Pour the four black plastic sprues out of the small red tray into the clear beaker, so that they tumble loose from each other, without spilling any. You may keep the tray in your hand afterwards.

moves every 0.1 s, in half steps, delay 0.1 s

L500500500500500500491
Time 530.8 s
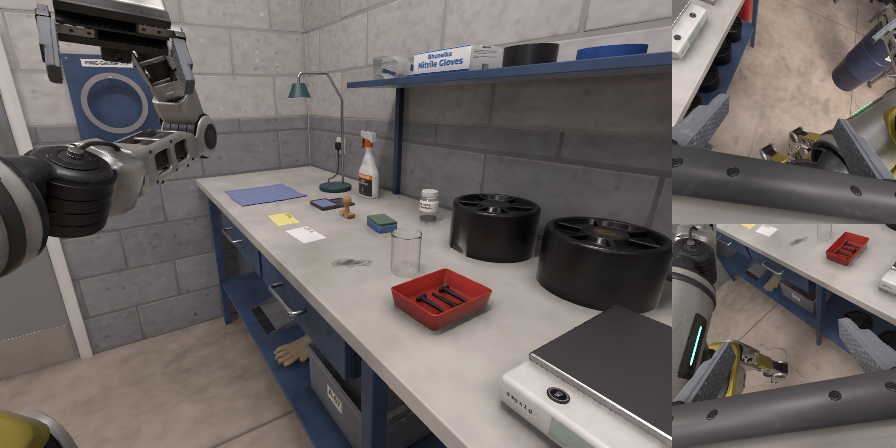C519 R458507278511558581599501486110e438534194 L446495350537566435418491444110e428515430

L515506504502496501500
L538516513502488504490
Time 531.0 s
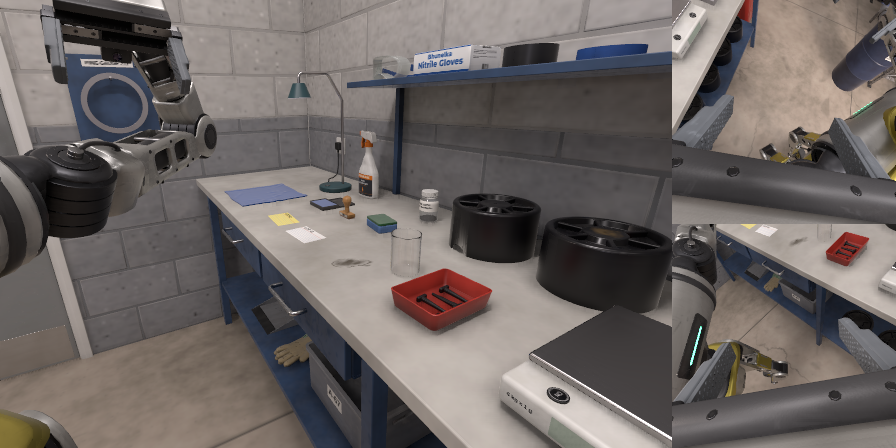C519 R458507278511558581599501486110e438534194 L447495350538567436419491442101e429515430

L563528521505482507500
L582538526506476508491
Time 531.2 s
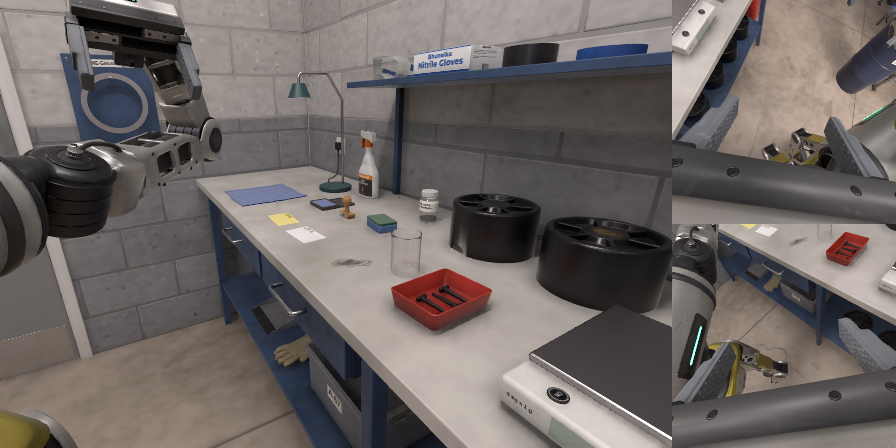C519 R458507278511558581599501486110e438534194 L454498352540569439423490437092e433518429

L590542529508472509500
L594544530508472509491
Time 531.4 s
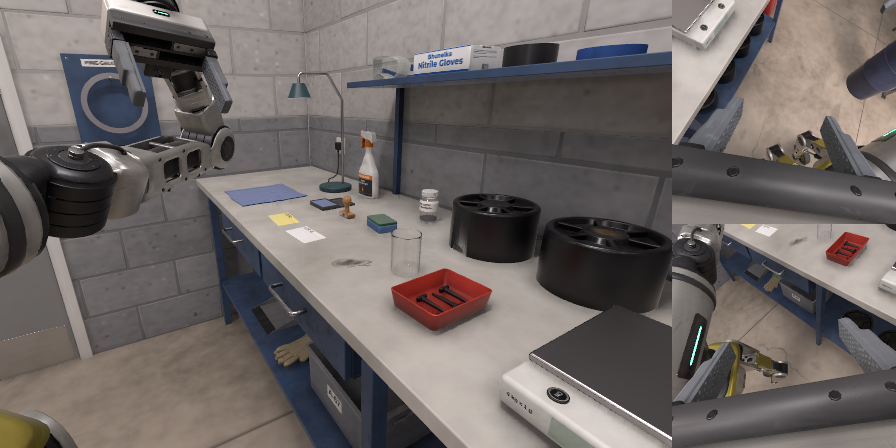C519 R458507278511558581599501486110e438534194 L464503355544572446430489429083e440522428

L591546531506472508500
L591546531506472508491e526532487
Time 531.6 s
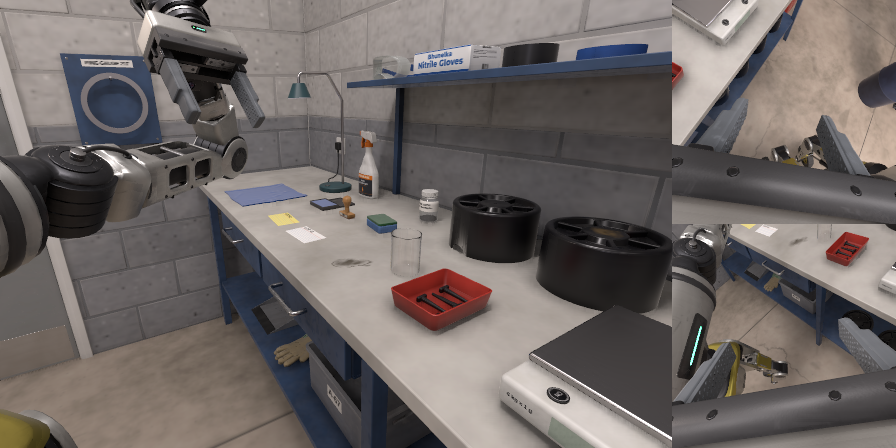C519 R458507278511558581599501486110e438533194 L474508358546574452438489422074e447527425

L591548531508472509500e492516501
L588548531508472509490e485504506
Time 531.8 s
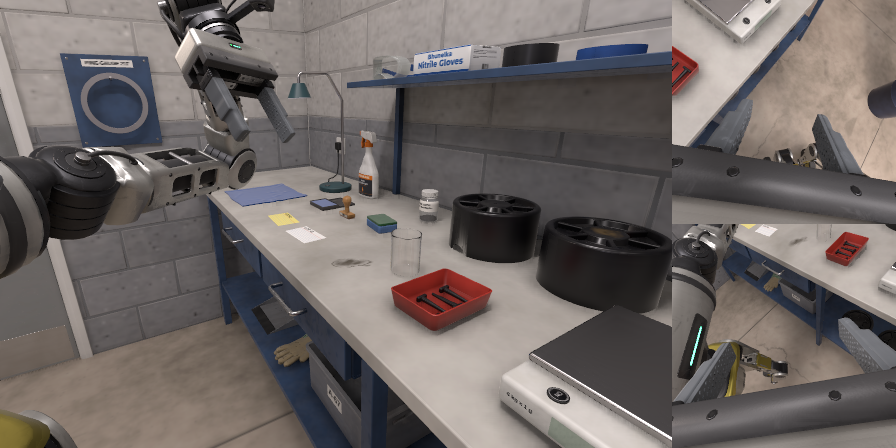C519 R458507278511558581599501486110e438534194 L484513362548578459447488416065e446529425

L587548530506472508500e490498502
L588550528506472508491
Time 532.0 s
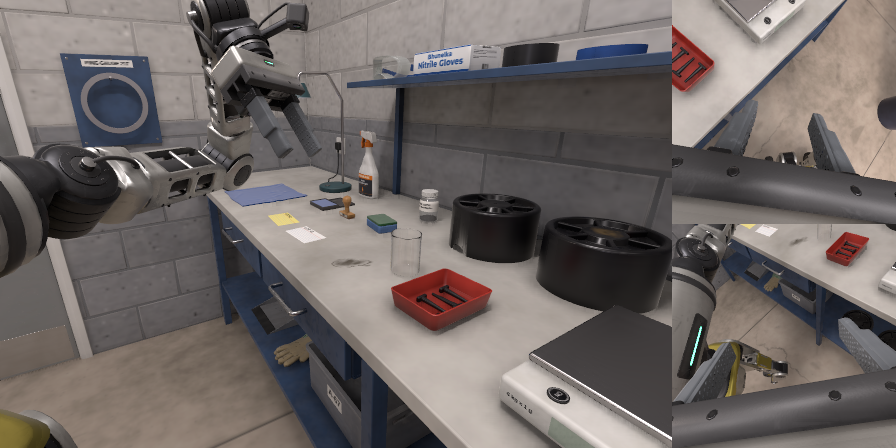C519 R458507278511558581599501486110e438533194 L494519365549580466456489411055e445529426

L588552528508472509500
L586552531508472509491e440386510
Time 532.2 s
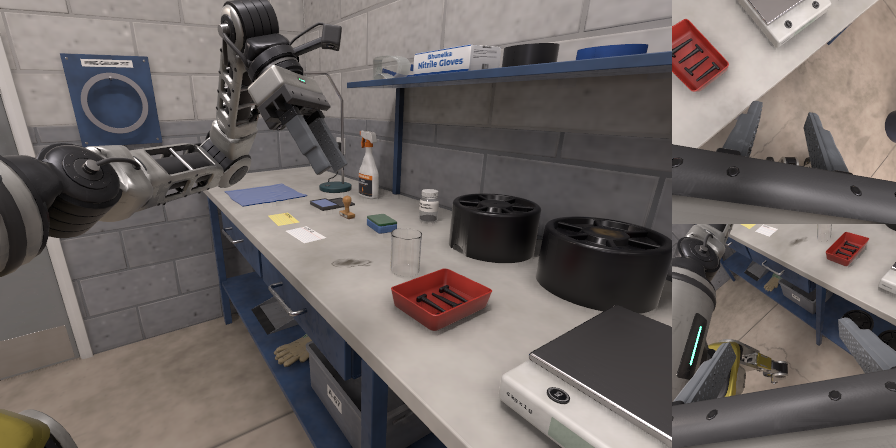C519 R458507278511558581599501486110e438534194 L504525368549583473466490406046e440522427

L583550531508470506500
L587552527508470506491
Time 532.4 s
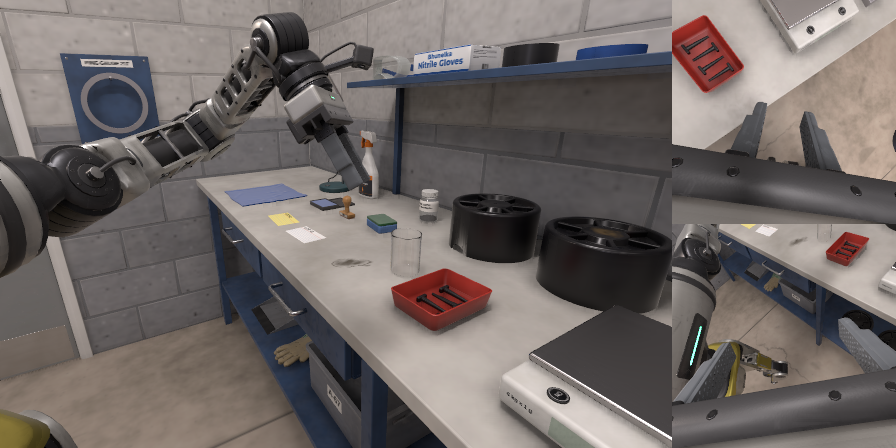C519 R458507278511558581599501486110e438534194 L513531371548586481477492403037e436509427

L587554527506472508500
L584554527506472508496
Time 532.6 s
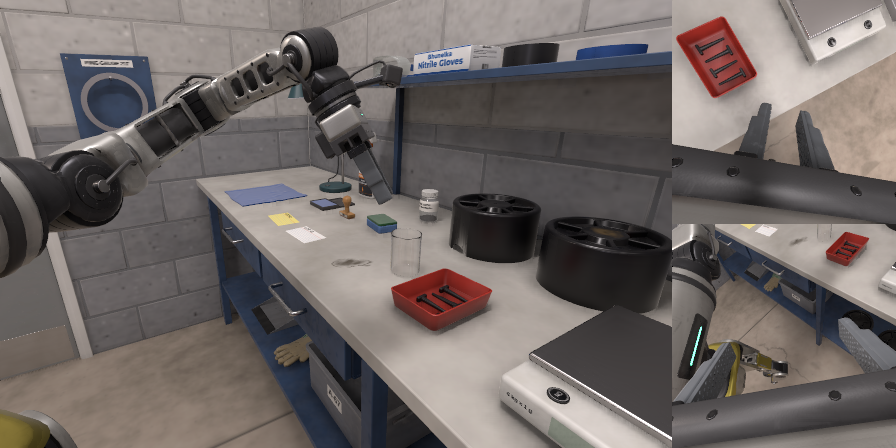C519 R458507278511558581599501486110e438534194 L522537374547588489488494401028e439499423

L581556527508470509500
L581558527508468509500
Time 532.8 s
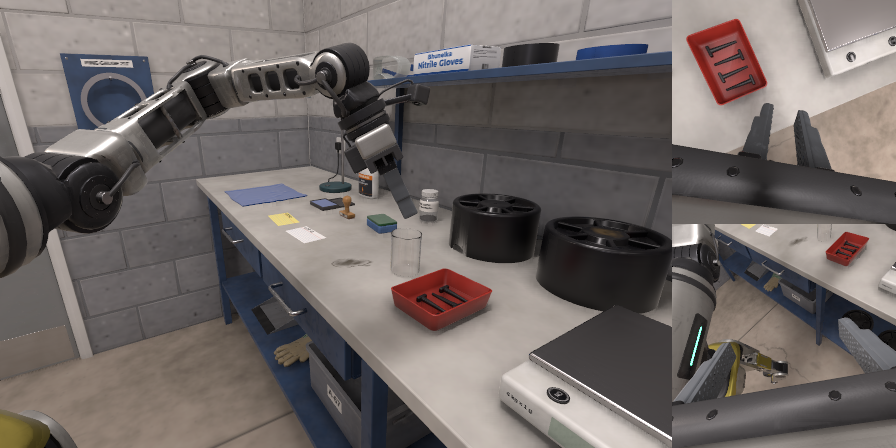C519 R458507278511558581599501486110e438534194 L531543377544590497500497400024e446492417

L579558526506468508500
L575558525508468509500
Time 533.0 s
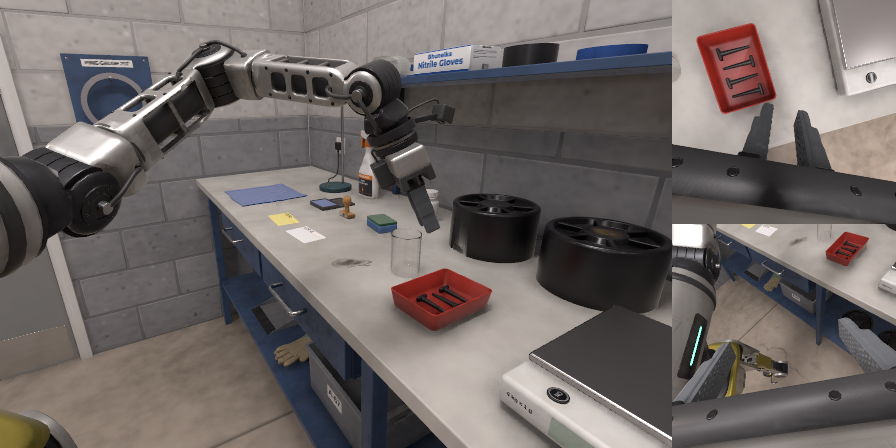C519 R458507278511558581599501486110e438534194 L539550381540592505512500401024e454488410

L569558526508466509500
L566556523508468509500
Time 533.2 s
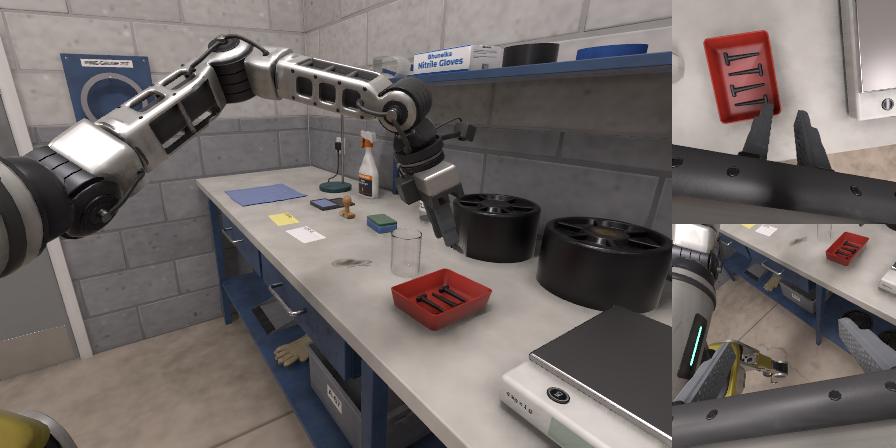C519 R458507278511558581599501486110e438533194 L547556384535593513525504403024e463488402

L561554524508468509500
L555552521508468509500
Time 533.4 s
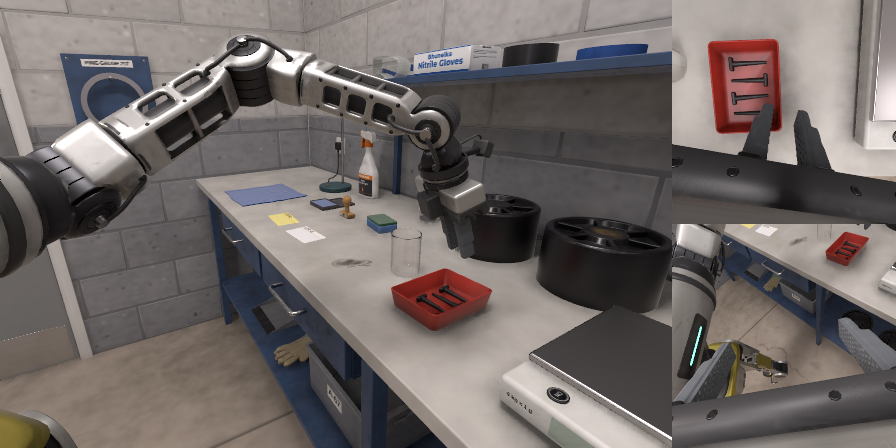C519 R458507278511558581599501486110e438533194 L554562387529594520536508407024e471491395

L544546515506470508500
L534538512505476507500
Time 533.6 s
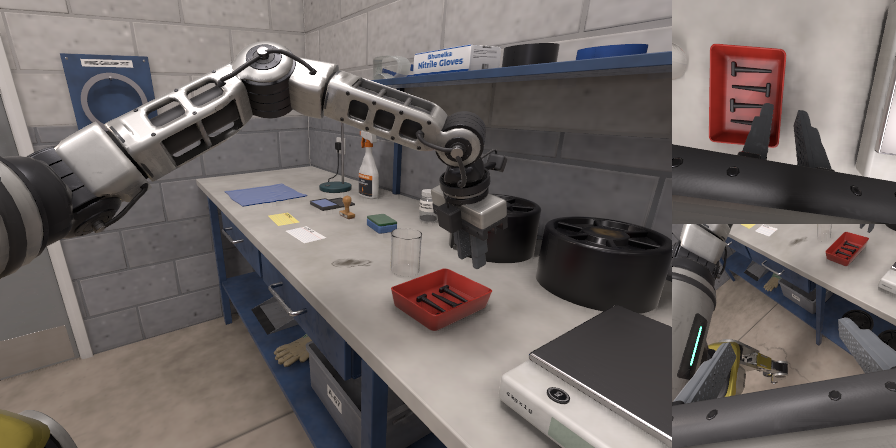C519 R458507278511558581599501486110e438534194 L558568389523594525547512412024e478496388

L521524506505486504500
L509510502502494501500
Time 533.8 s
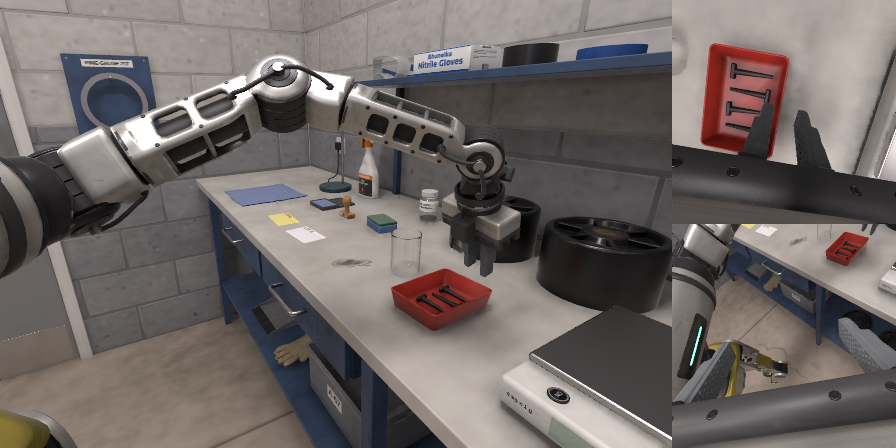C519 R458507278511558581599501486110e438534194 L561571390519594528551515416024e482499384

hold
hold
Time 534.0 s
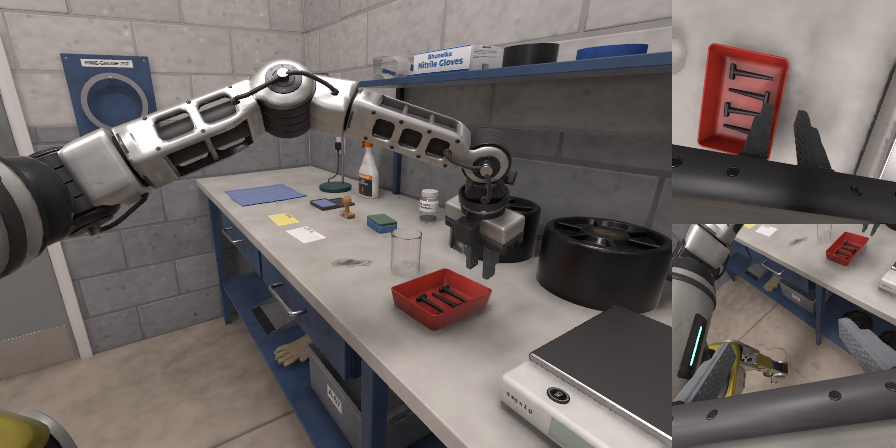C519 R458507278511558581599501486110e438534194 L561571390519594528552515416024e482500384

L497504497
L478522489
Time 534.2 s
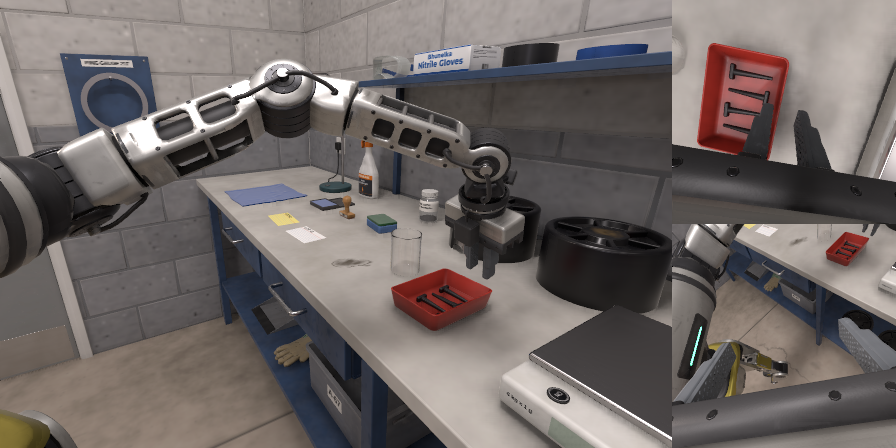C519 R458507278511558581599501486110e438534194 L561571390519594528552515416024e482500384

L458546481501500498500
L463568488
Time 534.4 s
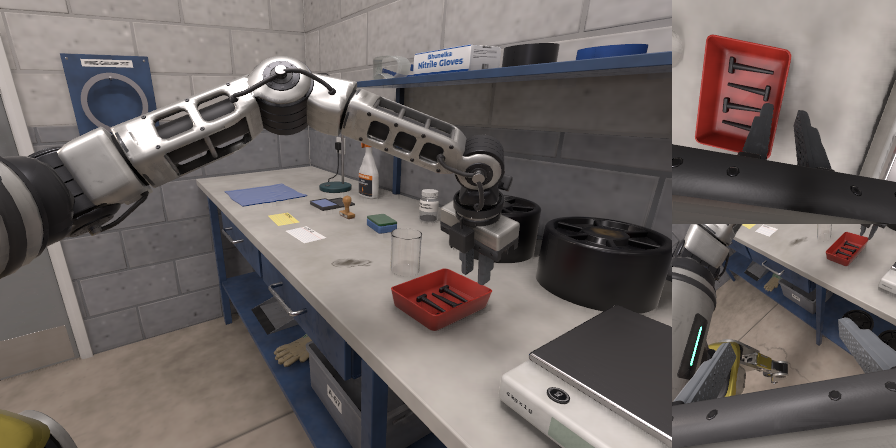C519 R458507278511558581599501486110e438534194 L556576388519594529552515416024e480498386

L477582499500498500500
L494570508
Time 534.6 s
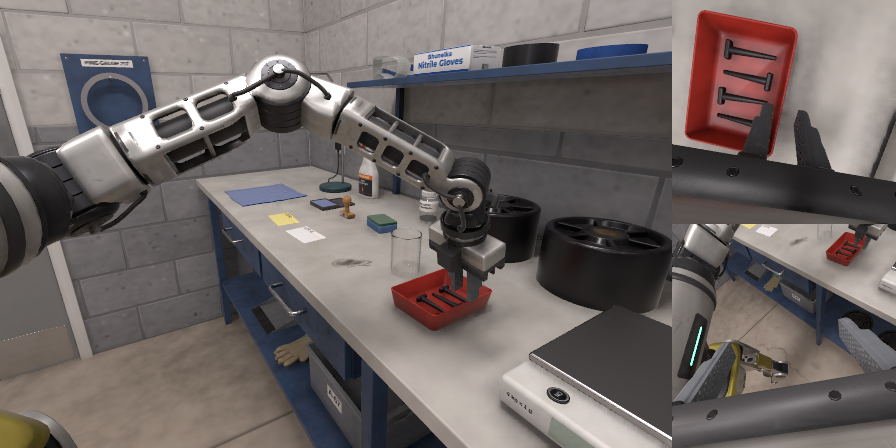C519 R458507278511558581599501486110e438534194 L554585388519594529553515416024e481500386

L502546510
L503520505
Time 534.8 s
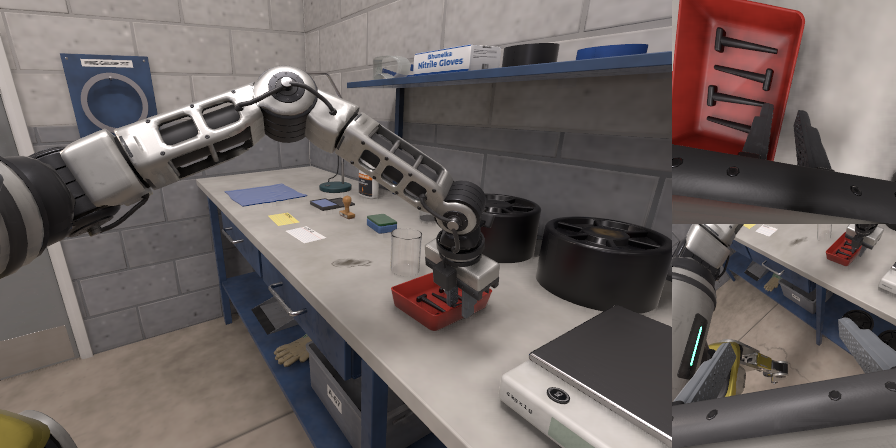C519 R458507278511558581599501486110e438534194 L554590389519594529553515417024e482503385

hold
hold
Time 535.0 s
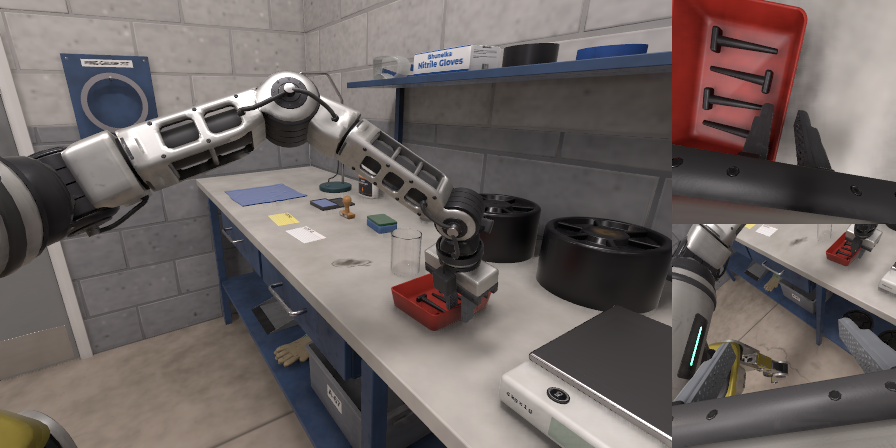C519 R458507278511558581599501486110e438534194 L554591389519594529553515417024e483503385

L500500500500500500476
hold
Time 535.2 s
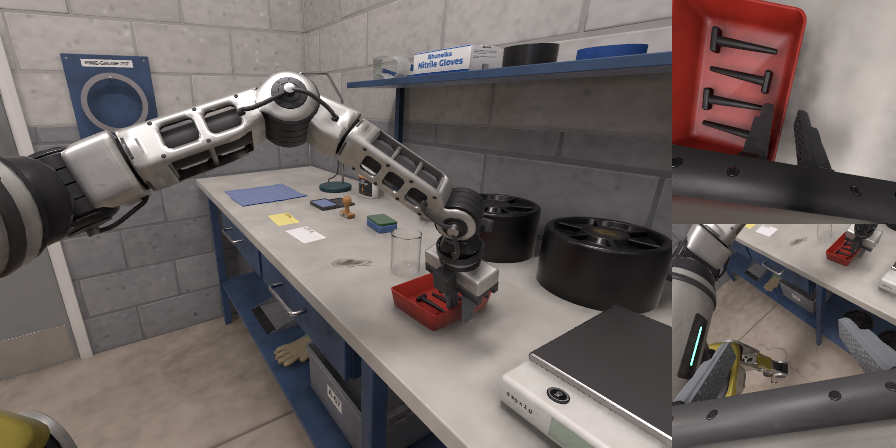C519 R458507278511558581599501486110e438534194 L554591389519594529553515417003e483503385

hold
hold
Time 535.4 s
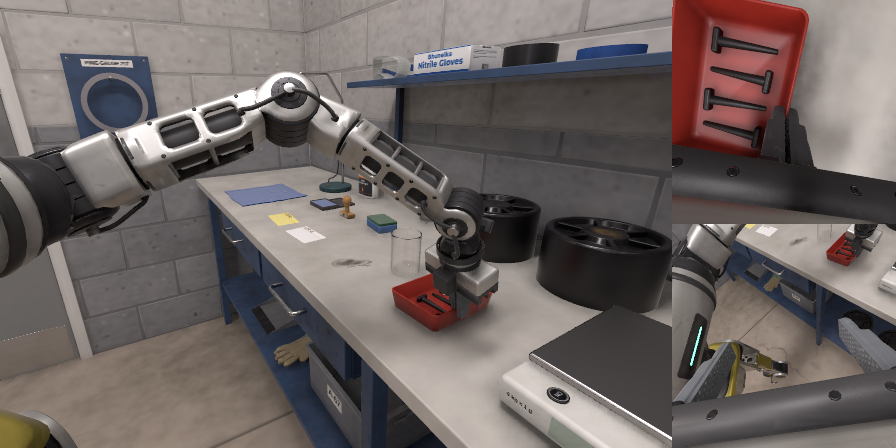C519 R458507278511558581599501486110e438534194 L554591389519594529553515417002e483503385

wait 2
L504480508499504494500e488490518
L507460516500506487500e476478532
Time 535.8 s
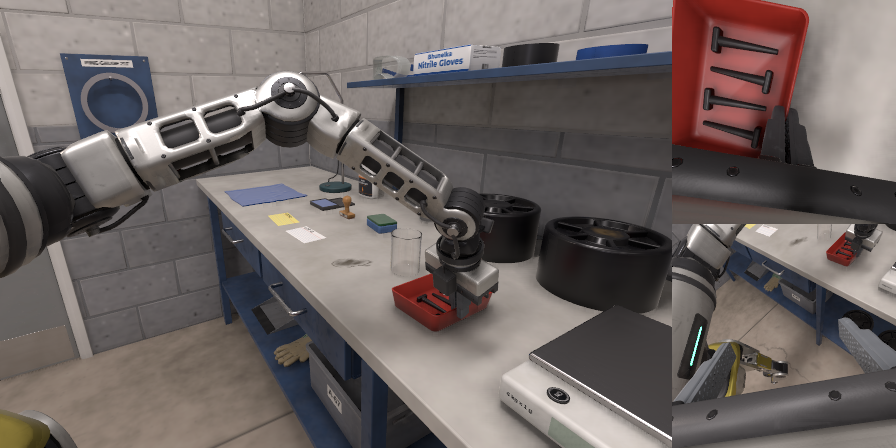C519 R458507278510558581599501486110e438534194 L554590390521594529552514416002e482503387

L513444529498510477500e465468543
L517438540496514471500
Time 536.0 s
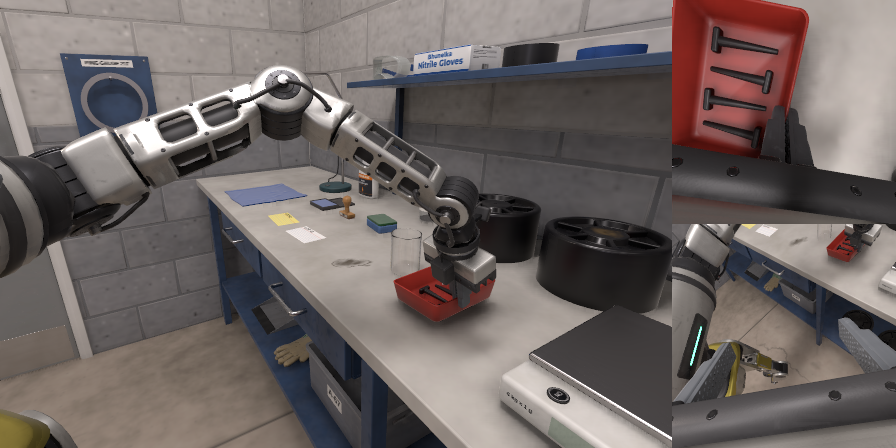C519 R458507278511558581599501486110e438534194 L556584393530592527550509414002e478499392

L517440542494518469500
L517444540494518469500
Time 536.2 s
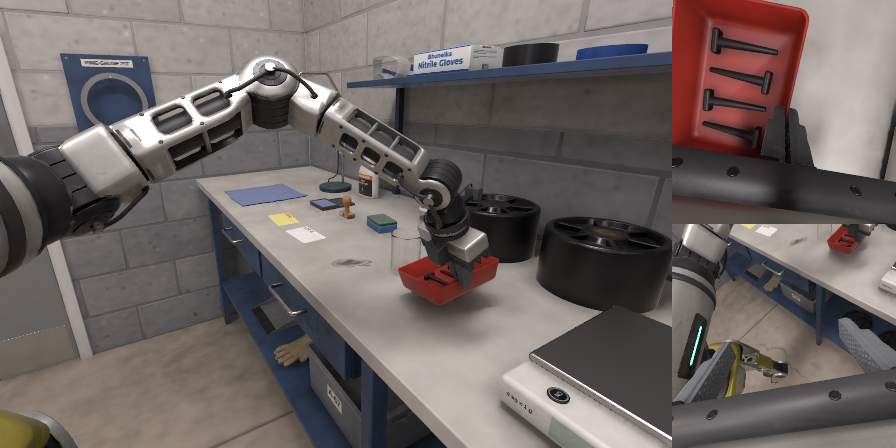C519 R458507278511558581599501486110e438534194 L558577397542588522545501411002e472496399

L515444535494516467500
L512440533493516468500
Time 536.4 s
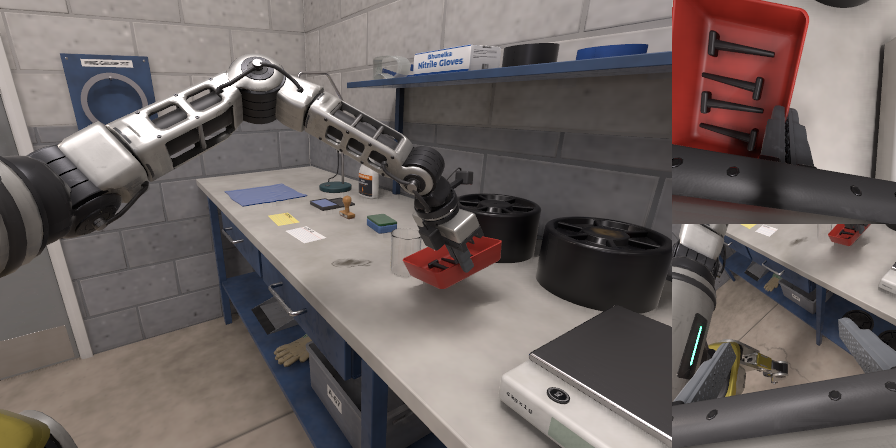C519 R458507278510558581599501486110e438534194 L560571401554582517538493408002e466495405

L509438533491516470500
L507440532490518468500
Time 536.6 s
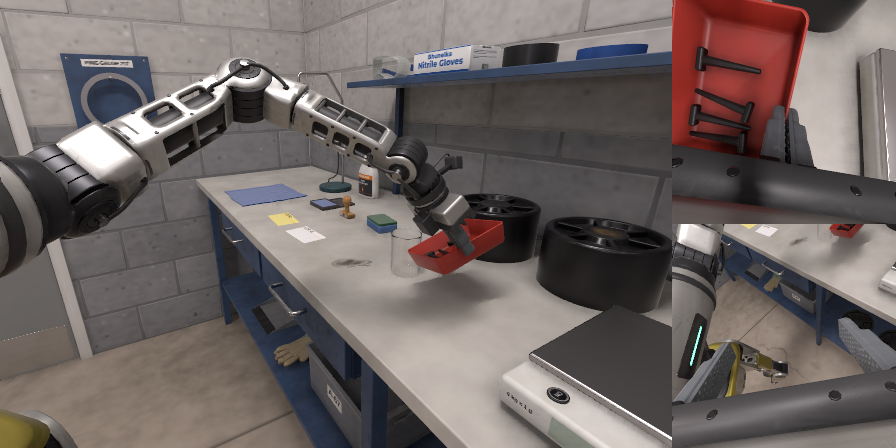C519 R458507278510558581599501487110e438534194 L561564405564576510531486406002e459497412

L503444528488520470500
L500446526486520473500
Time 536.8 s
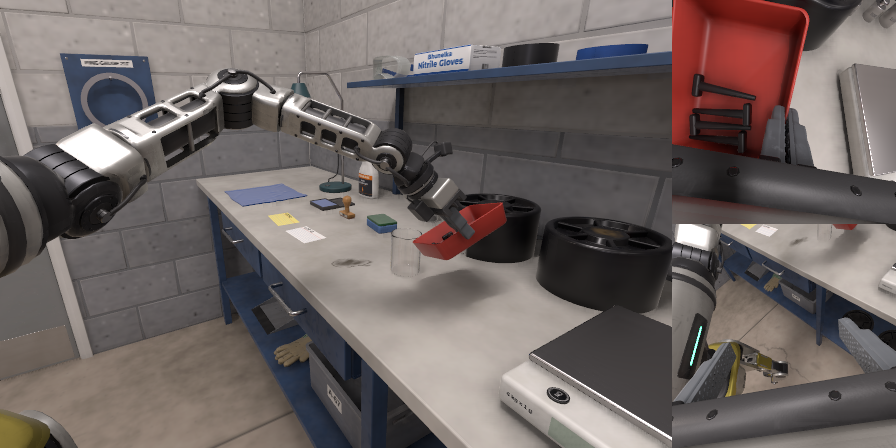C519 R458507278510558581599501487110e438534194 L561558408573568501522478405002e452502418

L494452526483518473500
L491462524483518476500
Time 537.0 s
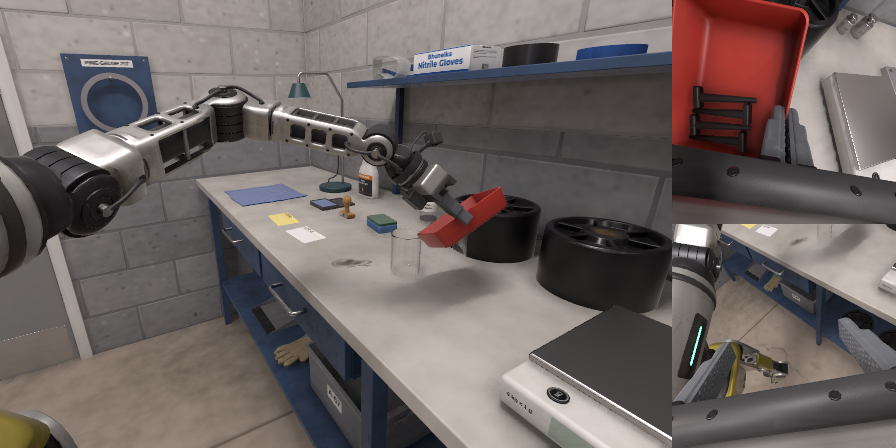C519 R458507278510558581599501487110e438534194 L560552411580560492512470405002e445511424

L494482513490512487500
L499494502497504495500
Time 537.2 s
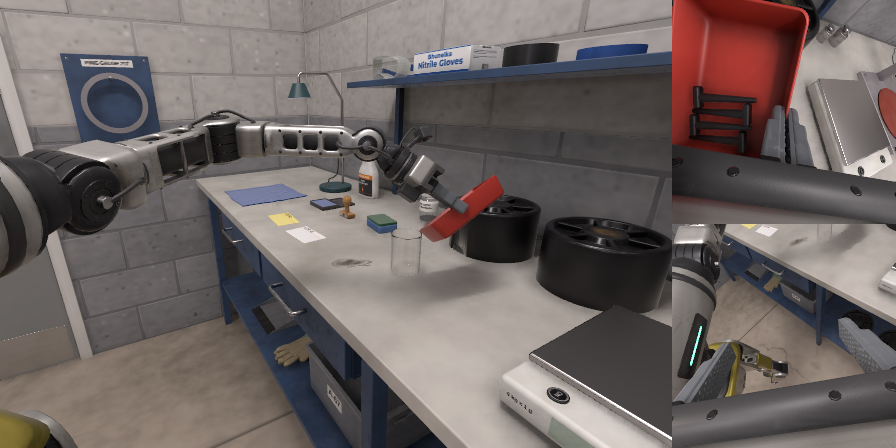C519 R458507278511558581599501486110e438534194 L560550412582555485506465406002e443520426

hold
hold
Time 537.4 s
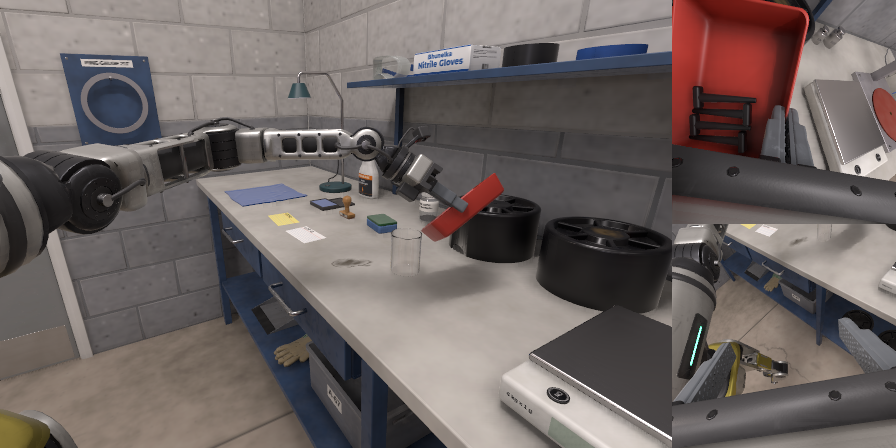C519 R458507278511558581599501486110e438534194 L560550412583554484505465406002e442521427

L496492507494506495500
L490484512488512490500e492596501
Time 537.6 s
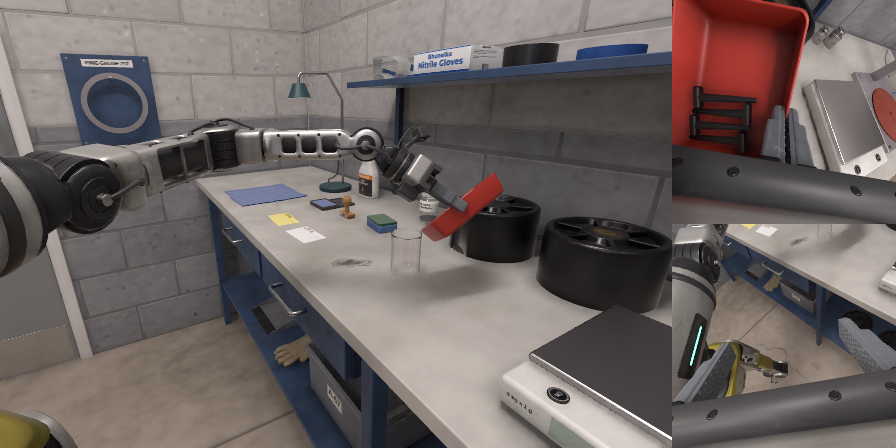C519 R458507278511558581599501486110e438534194 L559549413583553482503463407002e442525427

L485480516483514486500
L480478518479516485500
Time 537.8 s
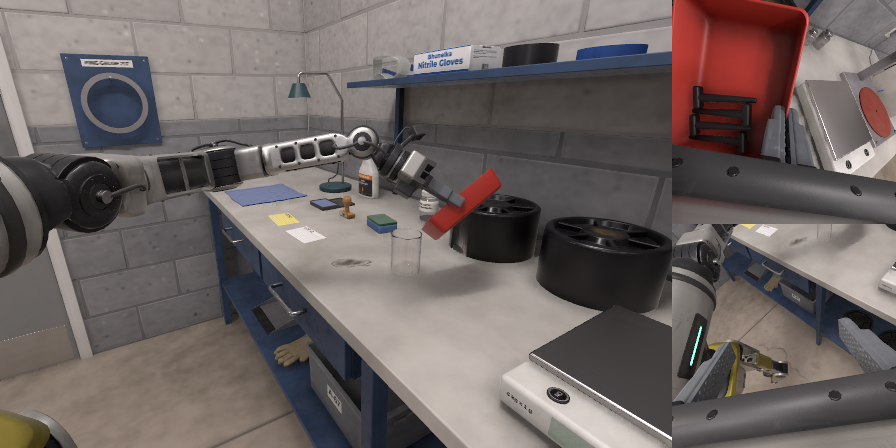C519 R458507278511558581599501486110e438534194 L558547414584547474496457410002e441537426

L478474518477518484500
L475474518477518487500
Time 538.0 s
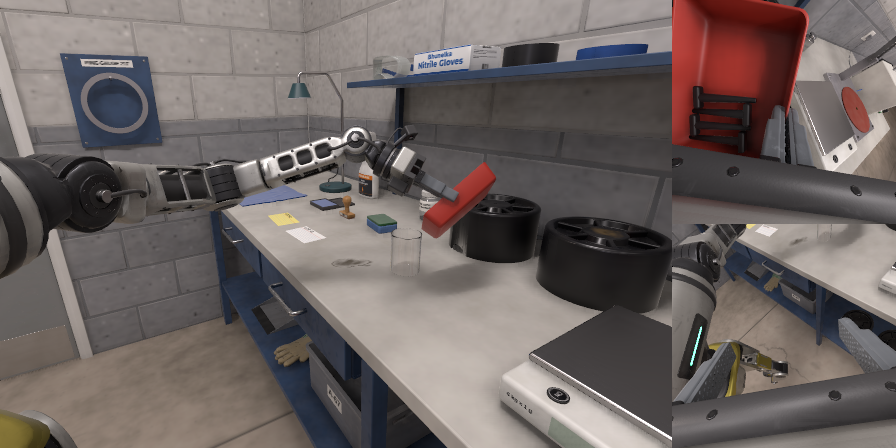C519 R458507278511558581599501486110e438534194 L555544416585539464487450415002e440544425

L475478518477516487500
L474480520476514485500
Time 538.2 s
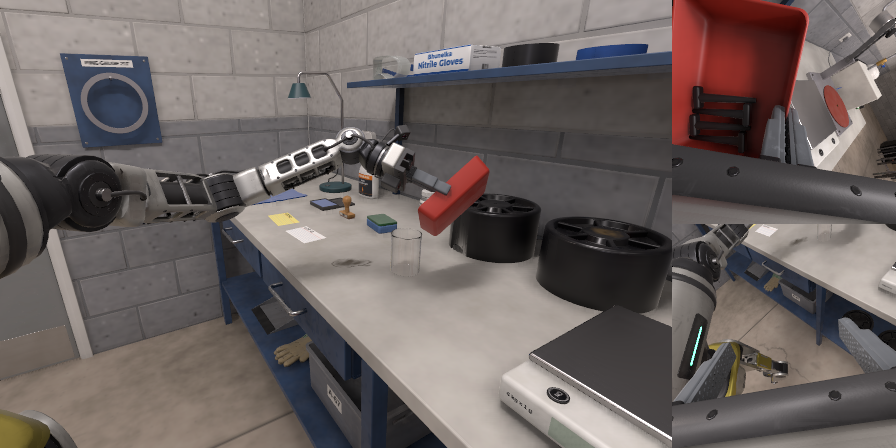C519 R458507278511558581599501486110e438534194 L552541419584532456479443420002e441548424

L474488523473514486500
L475494524474512484500
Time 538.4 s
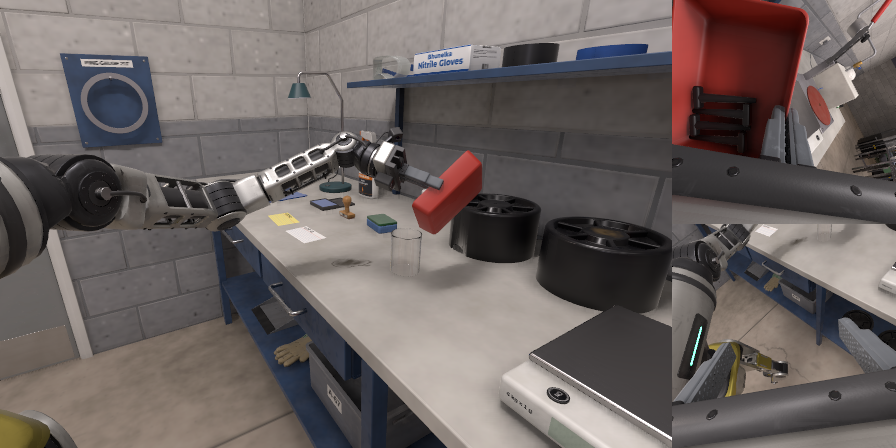C519 R458507278511558581599501486110e438534194 L549540421583522448472436428002e441551422

L478502521479508485500
L483506517482504488500
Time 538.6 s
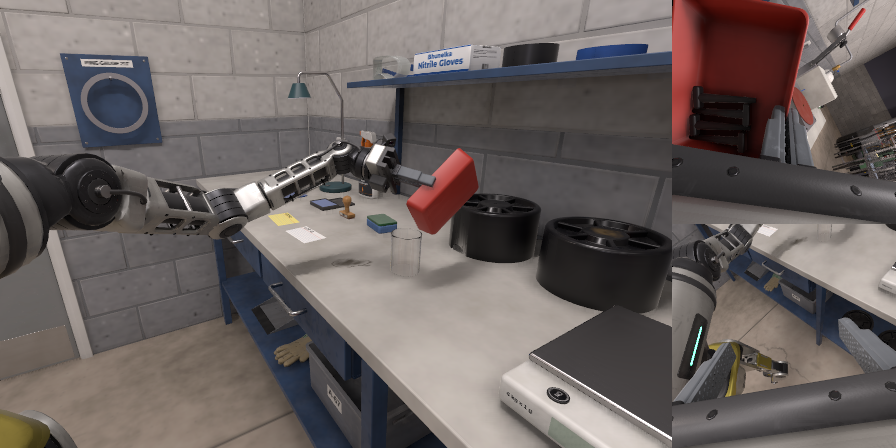C519 R458507278511558581599501486110e438534194 L547540424582513444466432435002e441555421

L489502514485500490500
L490498512486500491500
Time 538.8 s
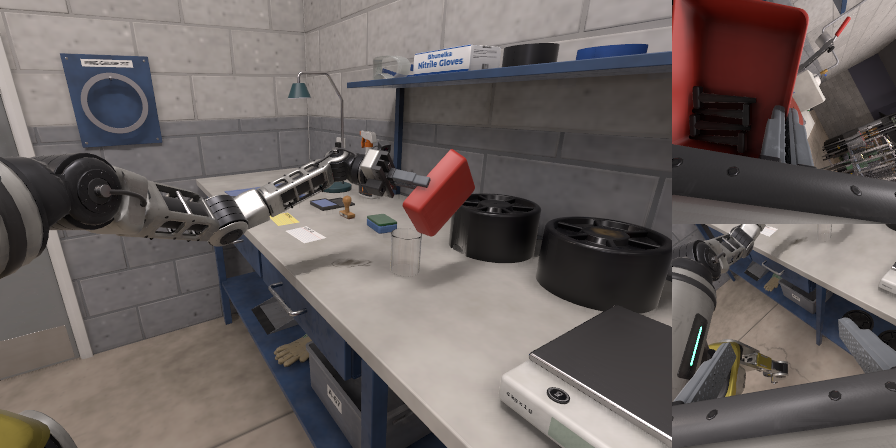C519 R458507278511558581599501486110e438534194 L545541425582506443463430439002e441557420

L491496511491500492500
L494496511491500492500
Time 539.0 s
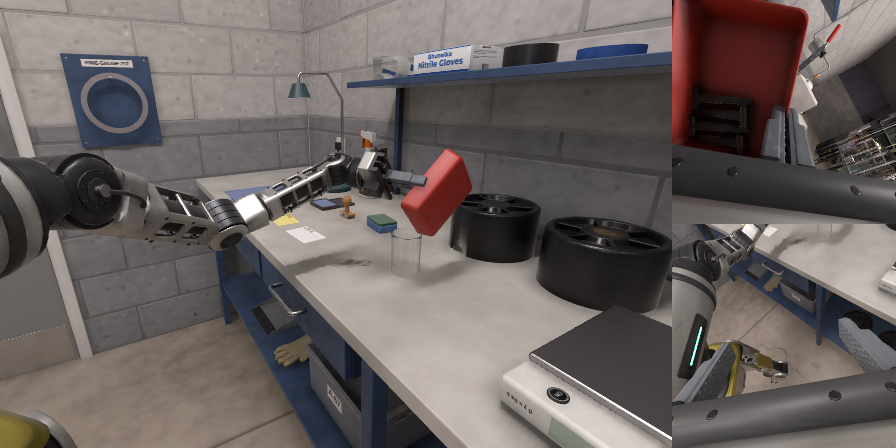C519 R458507278511558581599501486110e438534194 L544540427582501443461428442002e441559419

L494496508491500492500
L494498508492500494500
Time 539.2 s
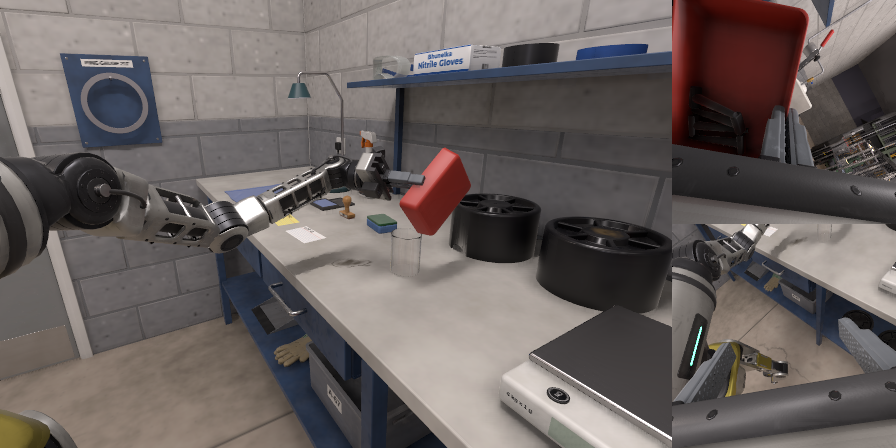C519 R458507278511558581599501486110e438534194 L544540428582497443459427445002e442560418

L492498509492500494500
L494498511491500492500
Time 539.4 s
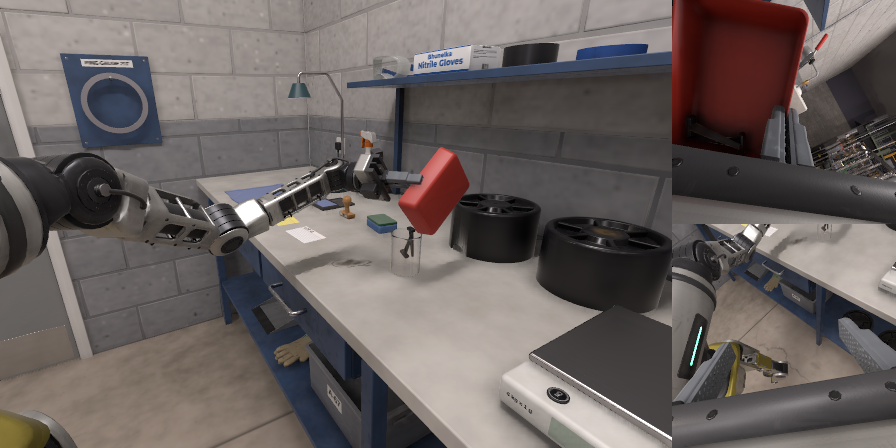C519 R458507278511558581599501486110e438534194 L543540429582493443457427447002e442561418

L494498511491500492500
L492498509492500494500
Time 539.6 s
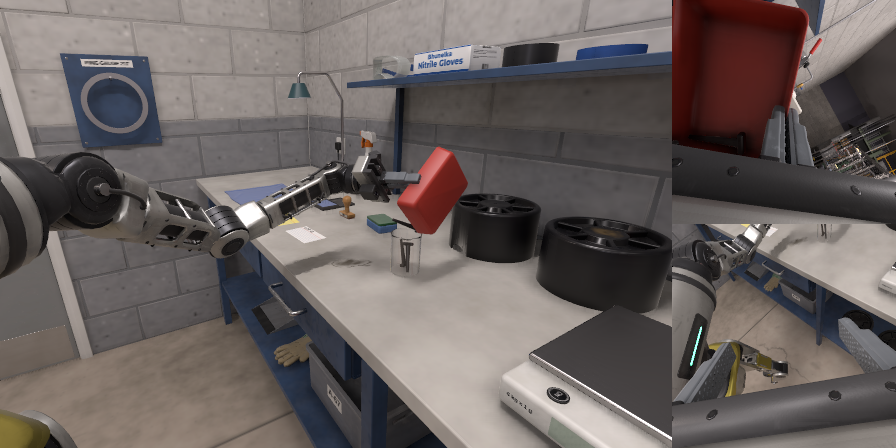C519 R458507278511558581599501486110e438534194 L542540430582489444455426450002e442562417

L494498508492500494500
L494500508491500495500
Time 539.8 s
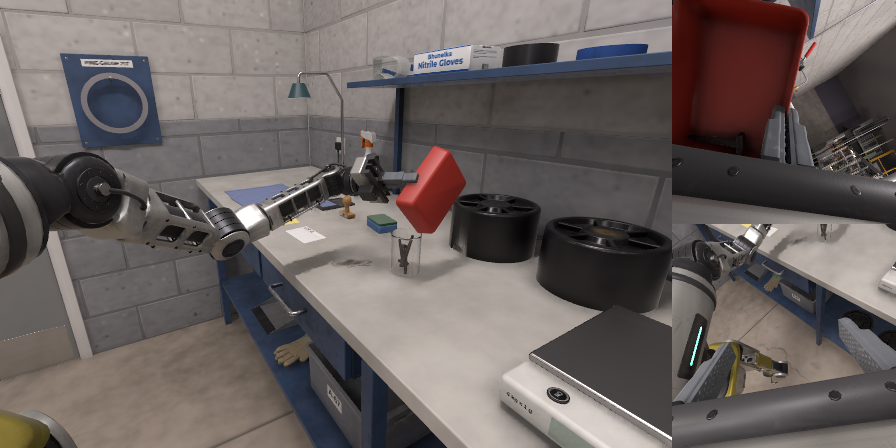C519 R458507278511558581599501486110e438534194 L541540431582486444454426452002e442563416

L492500509489500494500
L491500511491500492500
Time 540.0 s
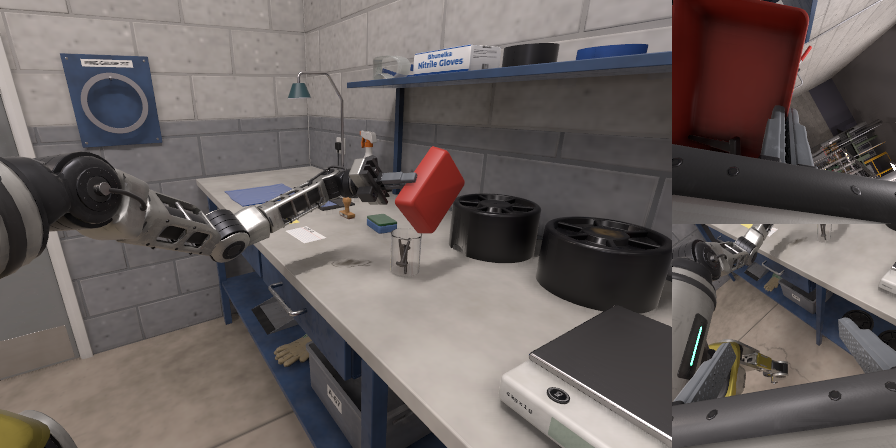C519 R458507278511558581599501486110e438534194 L541540432581482445452425455002e442563416

L491500511491500492500
L491500511489500491500
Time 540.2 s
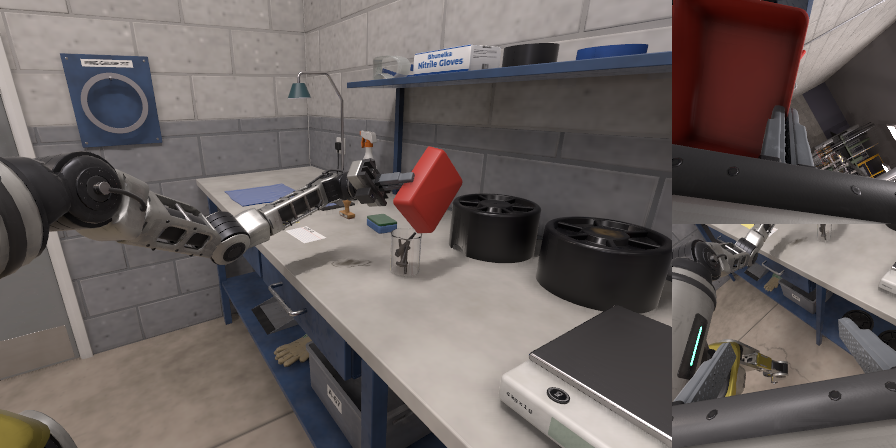C519 R458507278511558581599501486110e438534194 L540540433581478445450425457002e443564415

L490500515486500489500
L489500517486500489500
